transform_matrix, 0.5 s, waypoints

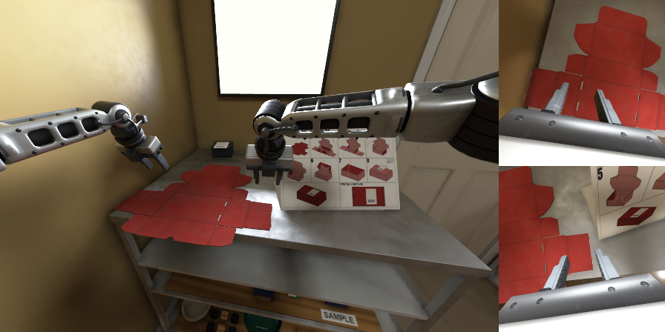R 555 -67 1008, 43 -6 -90, -13 -99 0, 50. L 657 302 1009, 46 -10 -88, -20 -98 0, 50. Base. Camera 132 -2 1255, 90 -2 -43, -3 -100 0
right matrix: 0.893 -0.129 0.430 0.555 -0.115 -0.992 -0.060 -0.067 0.434 0.004 -0.901 1.008; gripper: 0.050
left matrix: 0.865 -0.201 0.461 0.657 -0.176 -0.980 -0.096 0.302 0.471 0.002 -0.882 1.009; gripper: 0.050
base: 0.000 0.000 0.000

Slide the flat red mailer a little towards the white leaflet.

right matrix: 0.866 -0.198 0.459 0.604 -0.174 -0.980 -0.094 0.035 0.468 0.002 -0.884 1.009
left matrix: 0.865 -0.201 0.461 0.657 -0.176 -0.980 -0.097 0.302 0.471 0.002 -0.882 1.009
